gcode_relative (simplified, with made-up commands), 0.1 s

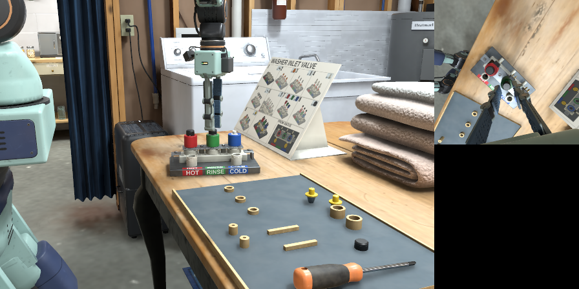R 478 304 889, 0 -1 -100, 66 75 -1, 30. Camera 160 -765 1112, 28 93 -25, 96 -29 0

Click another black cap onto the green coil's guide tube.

G91 G1 X0.0 Y0.0 Z0.0 A0.0 B0.0 C0.0 S8.4
